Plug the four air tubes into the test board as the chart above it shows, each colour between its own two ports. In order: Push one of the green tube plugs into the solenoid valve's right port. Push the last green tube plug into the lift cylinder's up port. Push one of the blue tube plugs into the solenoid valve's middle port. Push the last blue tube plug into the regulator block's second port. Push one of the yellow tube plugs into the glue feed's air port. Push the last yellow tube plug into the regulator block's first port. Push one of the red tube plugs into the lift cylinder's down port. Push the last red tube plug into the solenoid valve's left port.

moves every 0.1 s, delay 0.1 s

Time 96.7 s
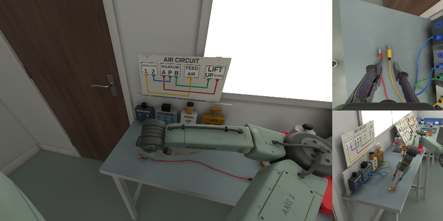C533 R478613334479587545528461588026e580564293

hold
R500500501499500500496
R498502506492500498500
R497504512485501495500
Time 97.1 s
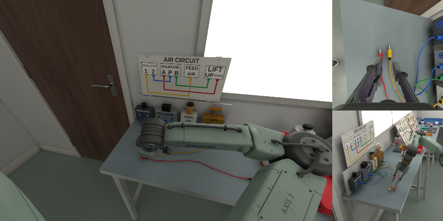C533 R478613335480588543527463589023e580564293

R495507518480501494500
R494511519479501494500
R495515517479501493500
R497518512481500494500
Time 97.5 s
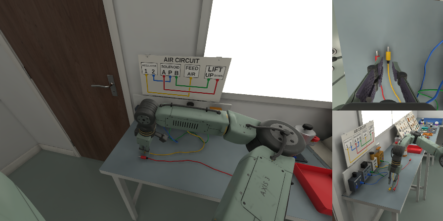C533 R476617342488598516526488596022e571563304

R498517506489500497500
R499515502e495505505
R500511500500500499500e500502501
R500507500500500500478e500501500
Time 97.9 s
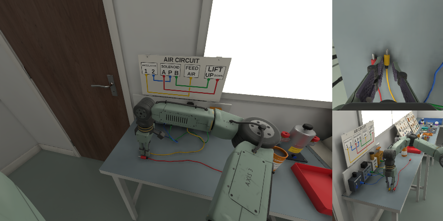C533 R475624344493600502526500597022e564566310

R500503500
hold
hold
hold
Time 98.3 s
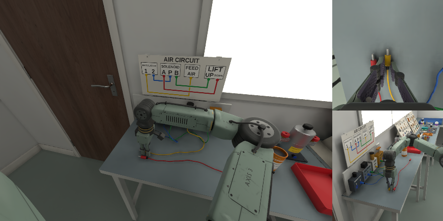C533 R475625344493600501526500597013e564566310

hold
hold
hold
hold
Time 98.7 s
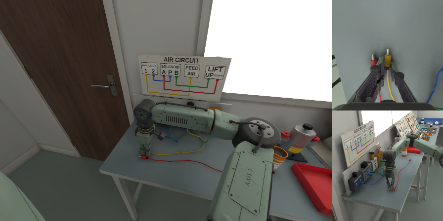C533 R475625344493600502526500597012e564566310

hold
R500494500
R501487500501501500500
R499480502505506501500
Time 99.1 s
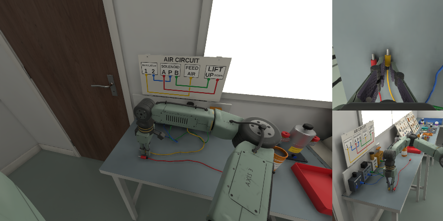C533 R475623344493600502526500597012e564566310

R496478505509512504500
R490477513513518508500
R485478520516524511500e503484492
R481482524516528512500e498485497
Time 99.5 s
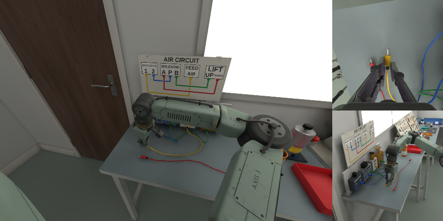C533 R473614348487597518545489588012e566561308

R480486526514530514500
R479491528509530515500
R480494529504531514500
R481498530497532512500e474498518
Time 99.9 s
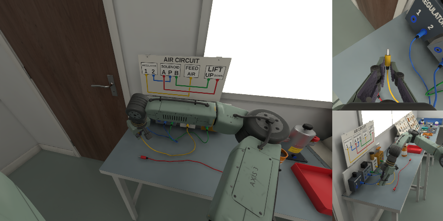C533 R464609359482590541580489559012e563558309

R482500530491532510500e468498521
R484502531485532506500e460500524
R486505530482530503500e455501524
R489506527481527500500
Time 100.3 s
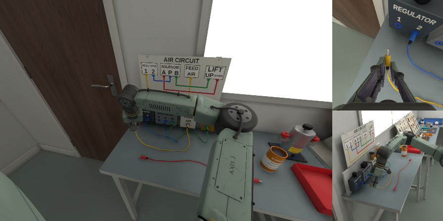C533 R457609372490594533599505516012e550557317

R493506524482523498500
R497507521485518496500
R500507519490513496500
R502504517495508498500
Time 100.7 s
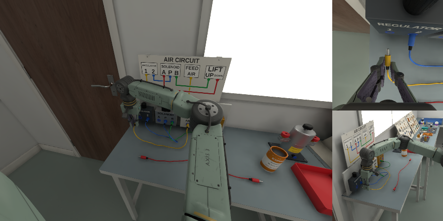C533 R454612382500599510599502484012e531560325

R503502514
R504500510
R502500507
hold
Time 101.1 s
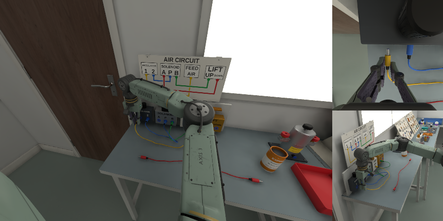C533 R455613387501600507598500480012e526561327

R500500501
hold
hold
R501500503500499500500
R501500507
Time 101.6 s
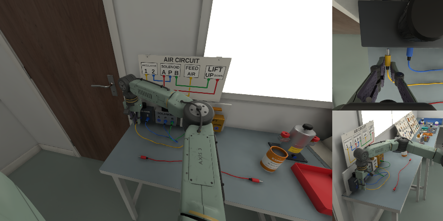C533 R456613388501600508598500480012e525561327

R501500508
R501500508
R502500509
R503500510501500500500
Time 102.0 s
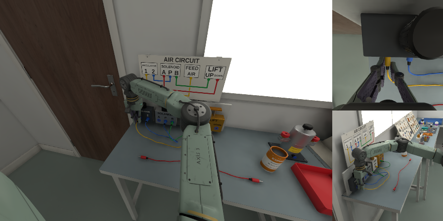C533 R456613391501600507598500481012e524562328

R503500510
R502500510e496497500
R503500510
R503500511503500500500
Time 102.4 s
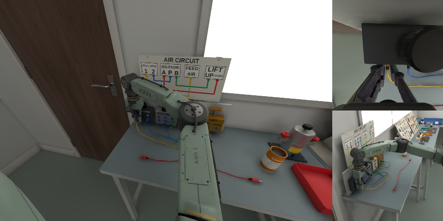C533 R456613393501600506598500481012e522563328

R503500512
R503500511
R503500512
R503500513
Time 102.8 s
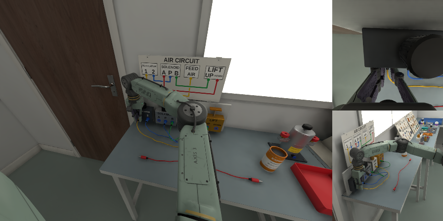C533 R457613394501600506598500481012e521563328

hold
R503500512
R503500507
R502500502503501500500
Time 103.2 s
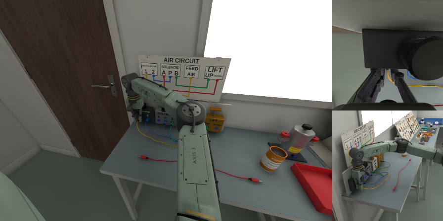C533 R456613394501600505598500481012e520563329

R501500500
R500500499
hold
hold
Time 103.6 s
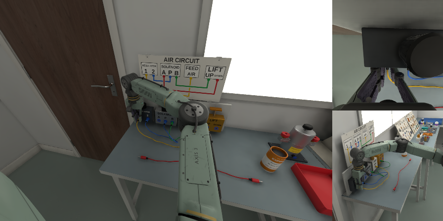C533 R456613393501600507598501481012e522562328

R501499500500500500514
hold
hold
hold
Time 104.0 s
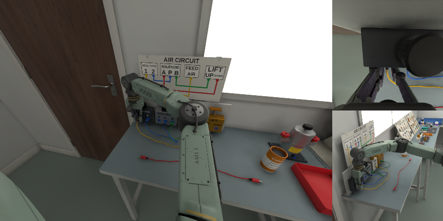C533 R457613393501600507598501481020e522563328

hold
hold
R499499499
R499495498
R499490495
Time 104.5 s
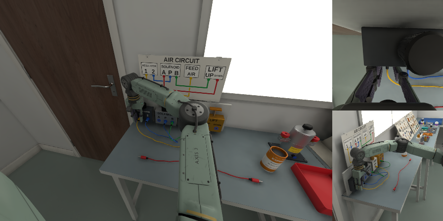C533 R457613393501600507598501481026e522562328

R502484490502502500500
R507481485504505500500e518484492
R519482477506509500500e534480486
R531485470509512500500e548480480
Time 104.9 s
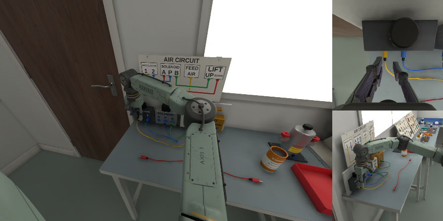C533 R459605388501599512597501476026e526558326

R542490465510514500500e559487474
R549493462511516501500e563499471
R552496462511517501500
R553498463511518502500
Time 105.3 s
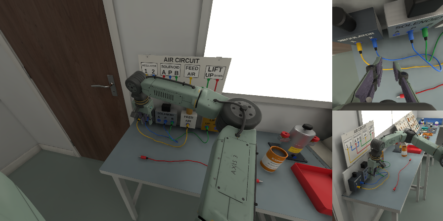C533 R477602373504596527590508457026e550553316

R554499463511518502500e552495455
R556500463511518502500e549496450
R555501464509518502500e544499448
R554503464508518503500e540503445
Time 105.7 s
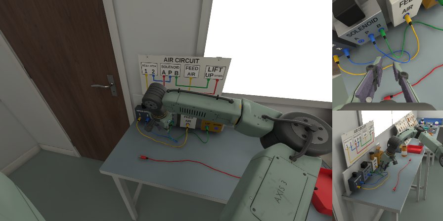C533 R499601358510591541576520438026e572552297

R555503464508519504500e538508441
R556503463507520504500e534511438
R554504464506520504500e528513437
R554505465505520504500e523517436
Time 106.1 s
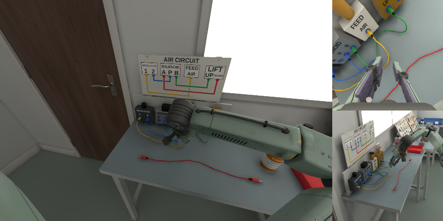C533 R522602342517586548555532423026e589555272

R555505465504520504500e516517434
R557506464503521504500e509511428
R555506465501521503500e504509431
R556506465499521503500e498511437
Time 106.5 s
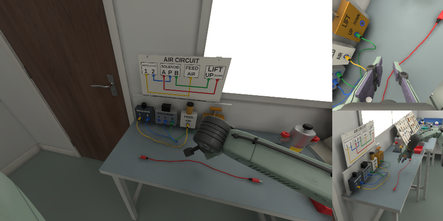C533 R545605328526585547528539413026e597561243

R556507465498521503500e495515441
R554509464499521502500e491516445
R547510467499519501500e490513453
R541511472498516501500e490510464
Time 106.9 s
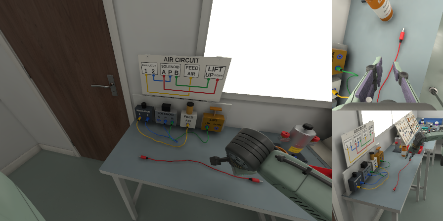C533 R568608313535586537500539408026e595567217

R531511480498512500500e492506478
R521511486498509500500
R510507493499505499500
hold
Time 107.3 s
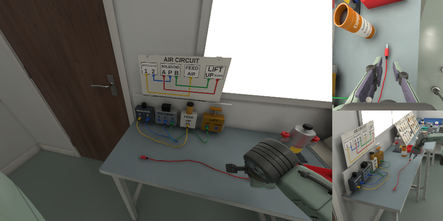C533 R580613305539587529484537408026e591571205

hold
R499500501500500500500
R500500501499500501500
R504502504494500507500
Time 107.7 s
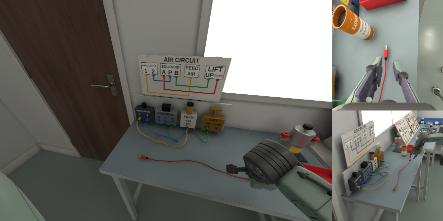C533 R580613305540587528484537409026e591571205

R509504508489500512500
R513508513486500516500
R514511514485500517500
R512516512486500517500e509501531
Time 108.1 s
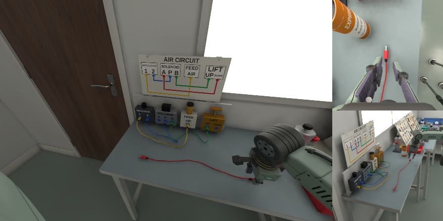C533 R584615309523596514479519404026e594571213

R509519508487499515500
R505518504492500509500
R501515501
R500510500
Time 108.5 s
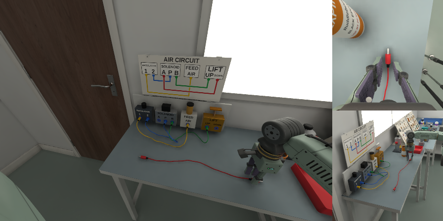C533 R587623312506600498477500403026e597573224

R500507500500500499474
R500504500
hold
hold
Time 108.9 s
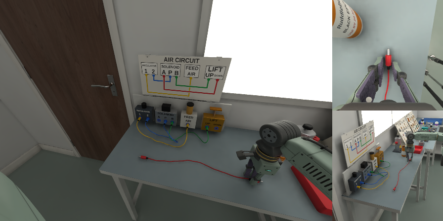C533 R587625312507600499477500403018e597574224

hold
hold
hold
hold
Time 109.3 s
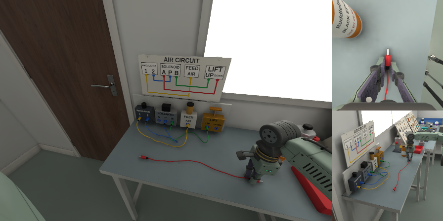C533 R587625312507600499477500403013e597574224

hold
hold
R500494499
R499487500501499500500
